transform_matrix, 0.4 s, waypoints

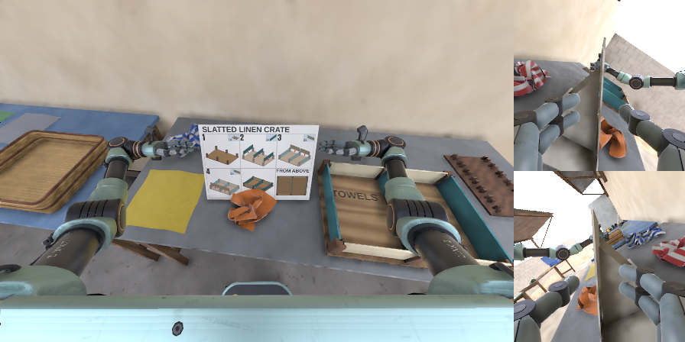R 579 -258 188, 0 100 0, 87 0 -50, 46, tips 0 -32 145, 12 31 146, -12 31 146. L 580 260 187, 0 -100 0, -87 0 50, 46, tips 0 32 145, 12 -31 146, -12 -31 146. Base. Head 0 52. Camera 127 0 636, 61 0 -79, 0 -100 0
right matrix: 0.500 0.866 -0.001 0.579 0.001 0.001 1.000 -0.258 0.866 -0.500 0.000 0.188; gripper: 0.046; thumb: 0.000 -0.032 0.145; index: 0.012 0.031 0.146; middle: -0.012 0.031 0.146
left matrix: 0.497 -0.868 0.005 0.580 0.005 -0.003 -1.000 0.260 0.868 0.497 0.003 0.187; gripper: 0.046; thumb: 0.000 0.032 0.145; index: 0.012 -0.031 0.146; middle: -0.012 -0.031 0.146
base: 0.000 0.000 0.000
head: -0.002 0.908

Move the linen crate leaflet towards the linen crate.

right matrix: 0.500 0.866 -0.001 0.578 0.000 0.001 1.000 -0.244 0.866 -0.500 0.000 0.188; gripper: 0.036; thumb: 0.000 -0.028 0.145; index: 0.012 0.026 0.146; middle: -0.012 0.026 0.146
left matrix: 0.497 -0.868 0.004 0.579 0.005 -0.002 -1.000 0.243 0.868 0.497 0.003 0.188; gripper: 0.037; thumb: 0.000 0.027 0.145; index: 0.012 -0.027 0.146; middle: -0.012 -0.027 0.146
